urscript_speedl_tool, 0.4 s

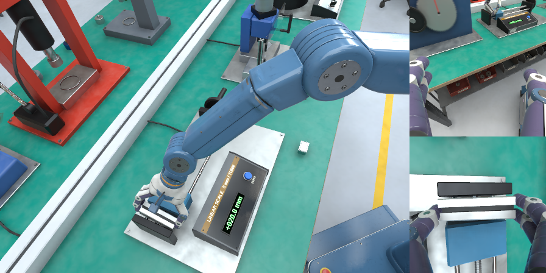R -186 674 242, -41 89 -23, -87 -29 40, 95, tips 0 -57 146, 12 55 147, -12 54 147. L 169 550 -350, -58 40 71, 79 8 60, 126, tips 0 75 145, 12 -74 147, -12 -74 147. Camera 772, -8 81 58, 100 9 0

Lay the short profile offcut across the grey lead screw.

speedl(in_tool([-0.003, -0.009, 0.039, -0.01, 0.00, 0.00]), a=5) # right
rq_move(94) # right
set_thumb([0.000, -0.005, 0.000]) # right
set_index([0.000, 0.004, 0.002]) # right
set_middle([0.000, 0.006, 0.002]) # right
speedl(in_tool([0.000, 0.000, 0.000, 0.00, 0.00, 0.00]), a=5) # left
rq_move(0) # left
set_thumb([0.000, 0.000, 0.000]) # left
set_index([0.000, 0.000, 0.000]) # left
set_middle([0.000, 0.000, 0.000]) # left
